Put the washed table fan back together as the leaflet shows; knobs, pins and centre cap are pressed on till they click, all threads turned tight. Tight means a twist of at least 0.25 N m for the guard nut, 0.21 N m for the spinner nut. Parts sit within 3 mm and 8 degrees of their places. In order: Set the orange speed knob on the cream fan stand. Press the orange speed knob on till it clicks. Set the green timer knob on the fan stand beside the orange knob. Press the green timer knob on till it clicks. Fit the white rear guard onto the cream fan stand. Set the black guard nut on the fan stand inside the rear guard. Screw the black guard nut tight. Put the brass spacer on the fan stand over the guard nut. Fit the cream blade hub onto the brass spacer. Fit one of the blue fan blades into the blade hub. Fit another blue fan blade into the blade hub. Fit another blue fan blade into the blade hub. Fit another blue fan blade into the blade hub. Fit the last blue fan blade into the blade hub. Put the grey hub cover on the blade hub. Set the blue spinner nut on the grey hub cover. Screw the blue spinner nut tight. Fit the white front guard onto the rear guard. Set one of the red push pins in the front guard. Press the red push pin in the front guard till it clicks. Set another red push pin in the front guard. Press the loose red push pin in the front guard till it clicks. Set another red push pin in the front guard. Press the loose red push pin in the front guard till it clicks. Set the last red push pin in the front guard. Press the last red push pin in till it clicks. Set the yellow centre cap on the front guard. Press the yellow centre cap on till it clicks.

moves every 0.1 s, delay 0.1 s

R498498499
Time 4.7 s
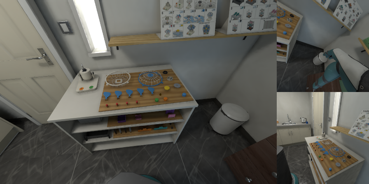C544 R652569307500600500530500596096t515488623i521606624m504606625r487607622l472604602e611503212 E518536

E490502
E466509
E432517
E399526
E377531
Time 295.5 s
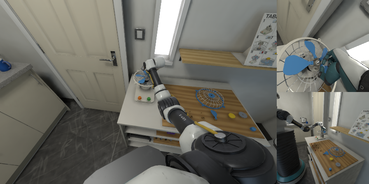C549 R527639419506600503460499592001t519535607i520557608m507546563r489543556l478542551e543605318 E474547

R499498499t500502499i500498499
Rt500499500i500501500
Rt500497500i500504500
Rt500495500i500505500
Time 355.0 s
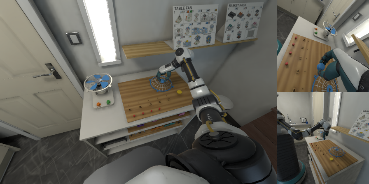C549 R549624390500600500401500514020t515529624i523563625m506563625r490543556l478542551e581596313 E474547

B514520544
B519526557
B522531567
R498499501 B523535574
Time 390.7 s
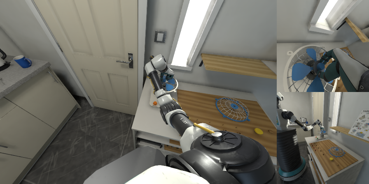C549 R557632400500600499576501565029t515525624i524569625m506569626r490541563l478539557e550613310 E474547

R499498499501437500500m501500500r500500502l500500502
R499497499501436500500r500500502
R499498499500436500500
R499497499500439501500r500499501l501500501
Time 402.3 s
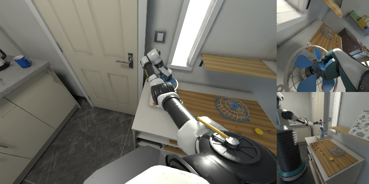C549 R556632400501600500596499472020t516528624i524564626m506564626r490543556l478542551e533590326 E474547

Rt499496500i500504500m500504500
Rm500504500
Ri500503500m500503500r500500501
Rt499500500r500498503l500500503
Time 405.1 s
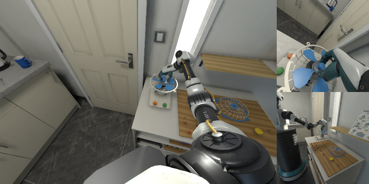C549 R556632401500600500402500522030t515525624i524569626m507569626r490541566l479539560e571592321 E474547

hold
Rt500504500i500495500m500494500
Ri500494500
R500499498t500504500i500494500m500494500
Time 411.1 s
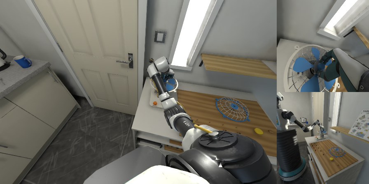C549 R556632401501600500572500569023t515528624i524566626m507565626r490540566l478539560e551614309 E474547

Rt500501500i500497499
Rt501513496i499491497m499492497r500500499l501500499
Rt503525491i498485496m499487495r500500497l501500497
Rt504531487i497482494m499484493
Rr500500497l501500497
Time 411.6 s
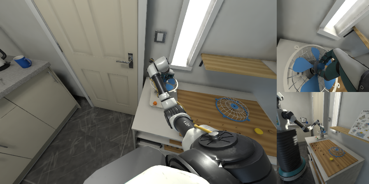C549 R556632400501600500572500569019t515530624i524564626m506563625r490540564l479539558e551614309 E474547

R500497498500505500500t503530488i497482494r500500497l501501497
R500497498500514501500
R500497498500521501500r500500497l500500498
R500498498500524500500m500485493r500501497l500500498
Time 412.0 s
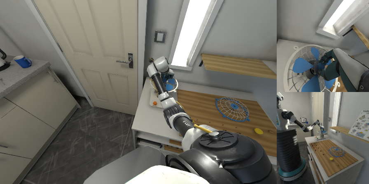C549 R556632400500600500577500564018t514530624i524564626m506563625r490540561l479540555e550613310 E474547

R500498498500524500500
R500497497500525500500
R500498497500525500500t508530488r500501498l500501498
R500498497500525500500
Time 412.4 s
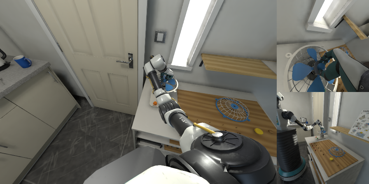C549 R556632400500600500594500535018t511531624i525563626m507563625r490541558l479540553e542608315 E474547

R500497497500525500500
R500497498500525500500t511530488r499501499l500501499
R500497498499519500500
R500497498499511500500
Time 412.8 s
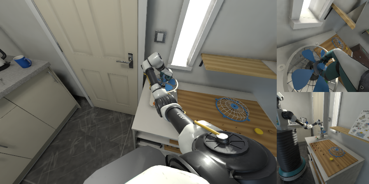C549 R556632400500600500600500508016t509531623i525562626m507562625r490542556l478541551e538603319 E474547

Rt514530487i496483493m498486494r500501500
hold
hold
Rt511522493i498488496m500491497
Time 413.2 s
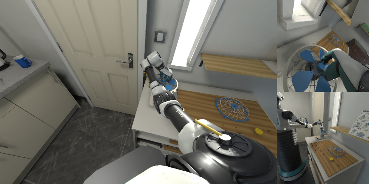C549 R556633400500600500600500499016t509531623i524562625m506561624r490543556l478542551e537600321 E474547

Rt503507499i500496499m500497499
Rt500499500i500501500m501501500
Rt499497500i500503500m500504500
Rt500496500i499506500m500506500r500499500l500500501
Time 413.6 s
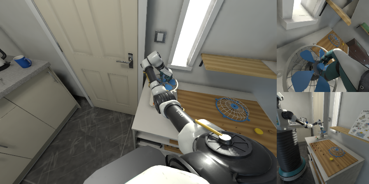C549 R557632400500600499600500499019t510529624i525563626m506562625r490543556l478542551e537600321 E474547

Rt503496500i499506500m500506500r500500503l500499501
Rt505497500i499504500r500499504l501498505
R499498499i500501499l500499503
Ri500499500r500498506l501499506
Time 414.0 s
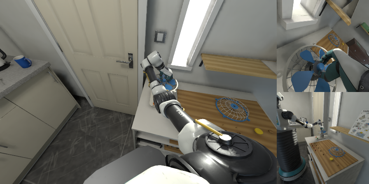C549 R557632400500600499600500498030t513524624i524570626m506569625r490542559l478540554e536599322 E474547

Rt501500500
R499497498501496500500r500499505l501499504
R500498498501480500500t501500501r500500502l500500502
R500499498500462500500
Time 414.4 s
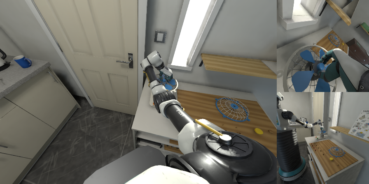C549 R556632400500600500600500501030t514524624i524569626m506569625r490540565l479539559e538602320 E474547

R501499498500447500500r500500501
R500498498500443500500
R500498498500457500500
R499498499500478500500
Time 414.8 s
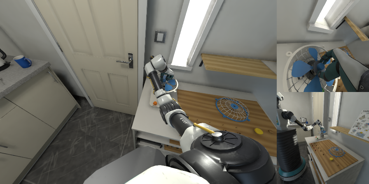C549 R557632400500600500584500554030t515524625i524569626m506569625r490540566l478539559e547612312 E474547

hold
R498498499t500505500i500496500m500497501
Rt500506500i500494500m500496501
Rt500506500i500494500m500495500
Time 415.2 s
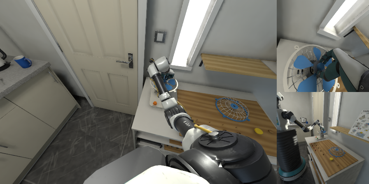C549 R556632401500600500572500569028t515525625i524568626m506569625r490540566l478539559e551614310 E474547

Rt500501500i500499500m500494500
Rm500494499
Rt501511497i499492498m500496498r500500499
Rt502524492i498486496m499491495r500500497l501500498
Rt503531488i497483494m499488494
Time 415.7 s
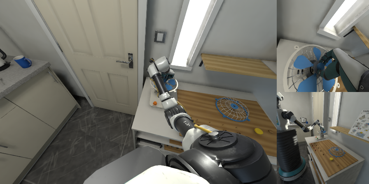C549 R556632400500600500572500569020t515529625i524564626m506564625r490540566l478539559e552614309 E474547

Rt503525492i498486496m499490496r500500497l501500497
R500498499500507500500r500500497
R500498499500515500500r500500497l501500498
R499498499500522500500i497486495r500500497l500500498
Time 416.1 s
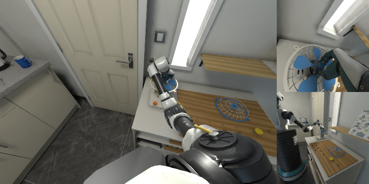C548 R556632401500600500578501563018t513530624i525563626m506563625r490540561l479539556e549613311 E474547

R500498499500524499500t506527490i497485495m500489495r500500497l500500498
R500498498500525499500t508530488i496484494m500487494l500500498
R500498498500525500500t510533486i496483494m500485493r500501497l500501498
R500498498500525500500t512533486l500501498
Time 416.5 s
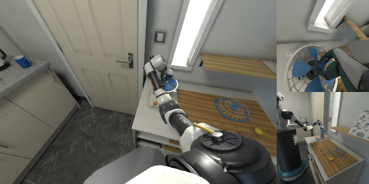C549 R556632400500600500591500540017t509531624i525563626m506563625r490540559l479539554e544610314 E474547

R501498498500525500500i496483493
R501498497500525500500t516532486r499501499l500501499
R501498496500525500500
R501497496500518500500
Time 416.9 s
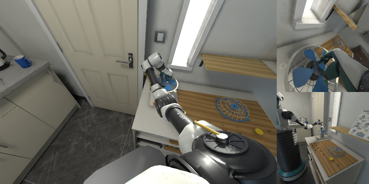C549 R556632401500600500599500510016t507531624i525561625m507564625r490541557l478541552e539604318 E474547

R501497496499510500500t518532486m499483492r500502499l500501499
hold
Rt520532486
R501497496500501500500
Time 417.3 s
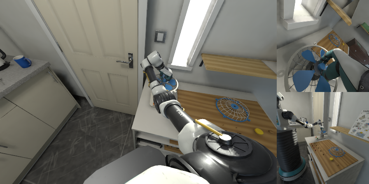C549 R556632400500600500600500499016t507532623i526561625m507564625r490543556l478542551e537600321 E474547

Rt513520494i497490497m499490496
Rt500504499i499498499m500498499
Rt498499500i500501500m500502500
Rt498497500i500503500m500504500
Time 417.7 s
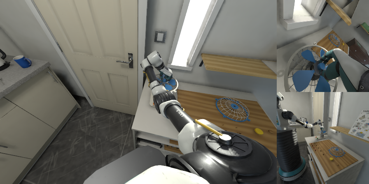C549 R556632400500600500600500498019t508530624i527563625m507565625r490543556l478542551e537600321 E474547

R500497497t501493500i499506500m500507500r500499501l500499501
Rt505494500i499506500m500504500r500499502l501497503
Rt506496500i498504500m500501500r500498506l500499504
Rt505500500r500499504l501498504
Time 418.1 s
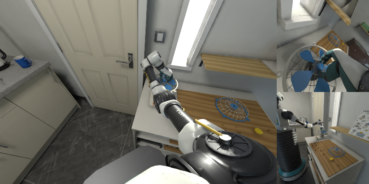C549 R556632400500600500600500498031t512523624i525569625m507570625r490542558l478540553e536599322 E474547

Rt503501500r500499507l501499505
hold
R500497498500493500500l500500503
R500498498500475500500r500500502
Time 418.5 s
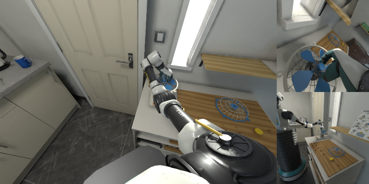C549 R556632400500600500600500498030t514524624i524569625m507569625r490540565l479539558e536599322 E474547

R500499498500458500500l500500501
R500499498500446500500
R500498498501445500500
R500498498501461500500
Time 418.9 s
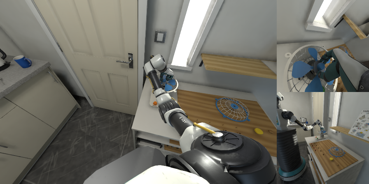C549 R557632400500600499587500549030t514524624i524569625m507569625r490540566l478539559e544610314 E474547

hold
R498498499500496500500
Rt501504500i499495500m500495500
hold
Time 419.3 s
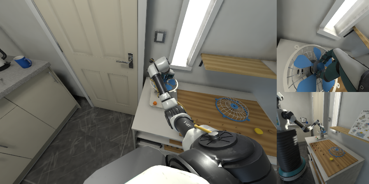C549 R556632400500600500572500570028t515525624i524568625m507568625r490540566l478539559e552614309 E474547

R500498499t500504500i500495500m500495500
Rt500504500i500500499m499500500
Ri500501500
Rt501510497i499493498m500495498r500500499l501500499
Rt502521493i498487497m500488496r500500497l501501498
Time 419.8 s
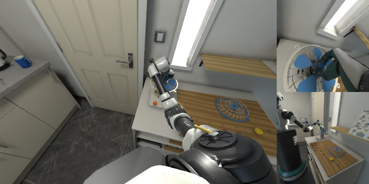C549 R556632400500600500572500569021t515529624i524566625m506565625r490540566l479539559e552614309 E474547

Rt502522492i498486496m500488495l501500497
R500498499500502500500t502520493i498488496m499491496r500500497l501500497
R499498499500509500500t502521493i498488497m499491497r500500497l500500498
R499498498500517500500r500500497l500500498
R500498498500523500500t504523492i498487496m500490496r500500497l500500498
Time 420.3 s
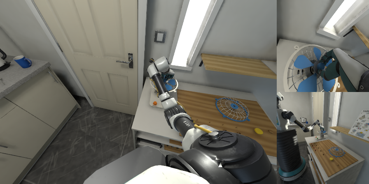C549 R556632401500600500576500565018t514530624i524564625m506563625r490540562l479539556e549613311 E474547

R500498498500524500500t506525490i498486495m500488494r500500497l501501498
R500498498500525500500t507528489i498485495m500486494l501501498
R500498498500525500500t509530488i497485495r500501497l500501498
R500497497500525500500t511530488m499484493
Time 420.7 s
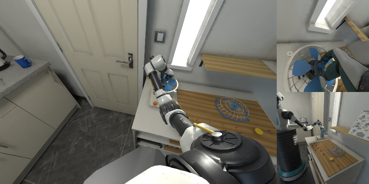C549 R556632400500600500591500542017t510531623i524563625m507564625r490540559l479540553e544610314 E474547

R500498497500525500500t513530488
R500498496500525500500t516530487i497487495r499501499l500501499
R500498496499524500500
R500497497499517500500t519530488i497486495r500501499
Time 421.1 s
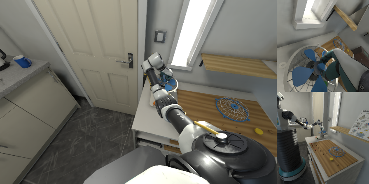C549 R556632400500600500600500509016t506532623i525562625m507563625r490541557l478541551e538602320 E474547

hold
Ri496483494m499490495r500501499
hold
Rt515529487i496482493m499492496
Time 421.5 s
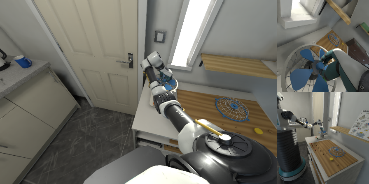C548 R557633400500600499600500498014t511532623i524564626m506558623r490542556l478541551e537600322 E474547

hold
Rt509515495i499490497m500496498
Rt500500501i501500500m501500500
Rt500498500i500502500m500502500
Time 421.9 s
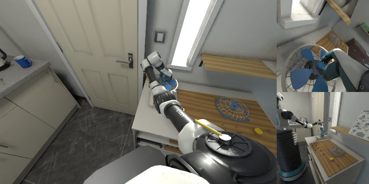C548 R557633400500600499600500498014t511532623i523564626m506558623r490543556l478541551e537600322 E474547

R500497502t501497500i500504500m500504500
Rt503495500i500506500m500507501r500499502l500499502
Rt505495500i500503500m500509501r500497503l501497503
Rt506496501m500508502r500498506l500498505
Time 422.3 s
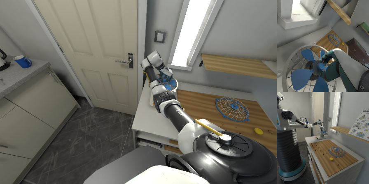C549 R557632400500600499600500498026t511526624i524570626m506564624r490542557l478541552e536599322 E474547

Rt503499501i500499500m500503501r500499504
Rl500500502
Rt500501500r500500502l501500502
R499498499501490500500r500500502
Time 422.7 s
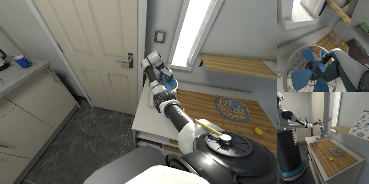C549 R557632400500600499600500498030t515524625i524569626m506569625r490540562l478539556e537599322 E474547

R499498499501472500500r500500502
R500498498500455500500r500500502l500500502
R501498497500445500500r500500502
R500498498500447500500r500500502
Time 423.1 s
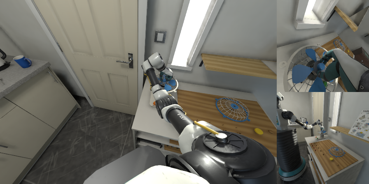C549 R557632400500600500596500527030t515525624i524569626m506569625r490540564l479539558e541607316 E474547

R499498498500465500500
R498498499500485500500
hold
Rt500505500i500494500m500495500
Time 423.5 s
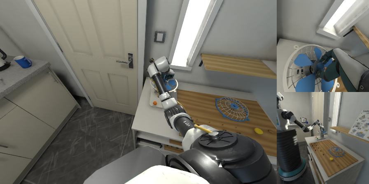C548 R556632400500600499572500569030t515525624i524569626m506569625r490540566l478539559e551614310 E474547

hold
Rt500505500i500494500m500495500
Rt500505500i500499499m501500500
Rt500508498i499493498m500496498
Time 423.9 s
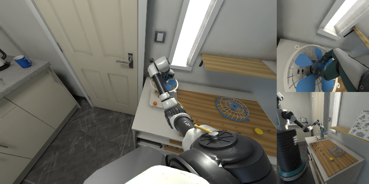C549 R556632400500600500572500569022t515528625i524566626m506565626r490540566l478539559e552614309 E474547

Rt502520493i498487496m500491496r500500498l501501498
Rt503530487i497481494m499485493r500500497
Rt503530487l501501497
R500498498501502500500t503526490i497483495m499488495r500500497
R500498499501510500500t502521493i497485496m500490497r500500497l500500498
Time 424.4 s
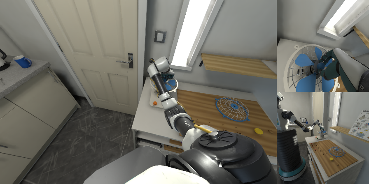C549 R556632400500600500573500569018t515531624i525565626m506563624r490540563l479540556e551614309 E474547

R500498499500518500500l500500498
R500498499499524500500r500500497l500500498
R500498498500525500500t504523492m499490496l500501498
R500498498500525500500t507526490i497485495m499488495r500501497l500501498
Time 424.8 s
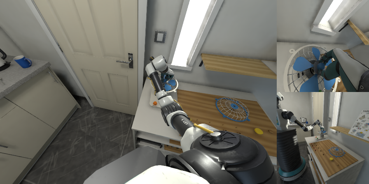C549 R557632400500600500588500547018t511531624i524563626m507563625r490540559l479540554e546611313 E474547

R500498497500524500500t509529488i497484494m499486494l500501498
R500498498500525500500t511531487i497484494m499486493l500501498
R500498497500525500500m499485493r499501499
R500497497500525500500t514530487
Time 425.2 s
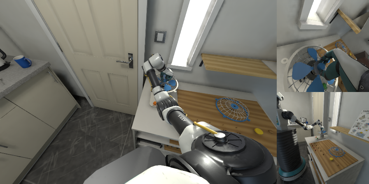C549 R557632400500600500598500518016t509531624i525562625m506563625r490541557l478542551e540605318 E474547

R500497497499522500500t514531487r500501499
R500497498499514500500
R500497498500507500500
Rt515531487i496483494r500501499
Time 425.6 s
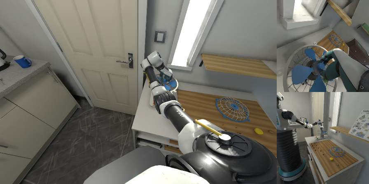C549 R557632400500600500600500499016t509532624i525563626m506562625r490542556l478542551e537600321 E474547

hold
Rt514528488i496484494m499488494
Rt507513497i498493498m500494498
R501497499t499500500i500501500m500501500r500499500
Rt499497500i500502500m501503501
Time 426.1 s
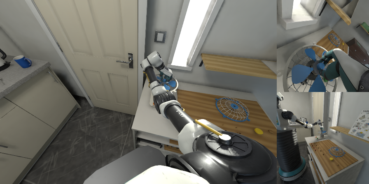C549 R556632400500600500600500498016t510531624i525563626m505561624r490543556l478542551e537600321 E474547

Rt500496500i500504500m500505500
Rt503495500i499506500m500508500r500500503l500499501
Rt505496500i499504500m500504500r500499503l501498505
Rt506497500r500499507l500499504
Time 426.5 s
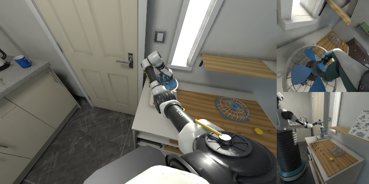C549 R557632400500600500600500498028t510525624i525568626m506568625r490542557l478541552e537600322 E474547

Rt503500500l500499503
Rr500500503l500500502
R499498498500499500500r500500502
R499498498500486500500r500500502l500500502
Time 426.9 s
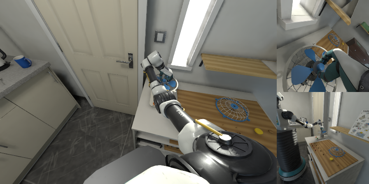C549 R557632400500600500600500498030t515524624i524569626m506568625r490541563l478540556e537600322 E474547

R499498499500468500500
R500499499500452500500r500500502l500500502
R500499498500443500500
R500498498500450500500
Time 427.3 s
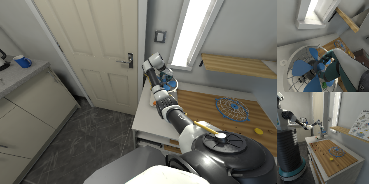C549 R557632400500600499595500530029t515524624i524569626m506568625r490541565l478540558e542607316 E474547

R499498498500469500500l501499501
Ri499500499
hold
Rt500504500i499494500m501496500
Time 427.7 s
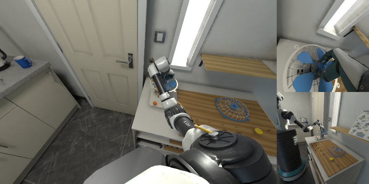C548 R556632400500600499572500569029t515524624i524569625m506568625r491540566l479539559e551614310 E474547

Ri500496500
R500498498501500500500t500504500i500496500m500496500
Rt500504500i500501500m500501500
Rt501504499i500497499m500498499
